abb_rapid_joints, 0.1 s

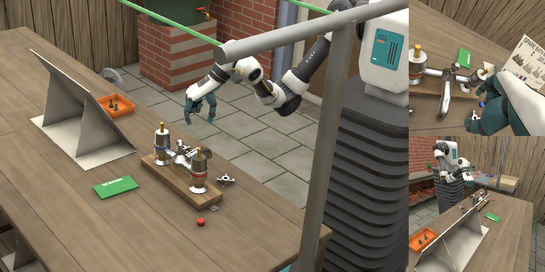R joints 21 19 115 0 -103 30, 475 -357 171, 0 0 -100, 86 -51 0, 31, tips 15 15 124, 15 79 126, 6 44 74, -10 40 65, -21 39 59. Torso joints 400. Base. Camera 1464 645 949, -61 -60 -51, -71 70 2
MoveAbsJ [20.8,18.9,115.3,0.4,-103.3,29.7], vmax, fine, tool0;
g_MoveTo 30.8;
Set_thumb [15.2,15.3,124.4];
Set_index [15.1,78.7,125.6];
Set_middle [6.1,43.5,74.0];
Set_ring [-9.5,40.4,65.4];
Set_little [-21.5,39.3,59.5];
Set_torso [399.7];
Set_base [0.0,0.0,0.0];

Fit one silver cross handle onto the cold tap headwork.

MoveAbsJ [14.8,24.0,112.0,0.9,-97.2,39.4], vmax, fine, tool0;
g_MoveTo 25.4;
Set_thumb [15.0,18.2,124.6];
Set_index [15.0,74.0,125.7];
Set_middle [6.1,43.5,75.0];
Set_ring [-9.5,40.4,66.5];
Set_little [-20.6,39.3,59.6];
